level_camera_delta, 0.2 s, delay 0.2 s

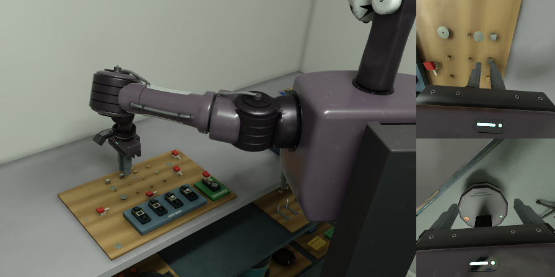R 366 847 1120, 0 100 0, 99 0 15, 110. L -187 841 1125, 0 100 1, -64 -1 77, 17. Base. Camera 888, 4 53 85, 100 -8 0

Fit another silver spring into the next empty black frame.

R500499499500500500500 L491502504500500500500 B500500500
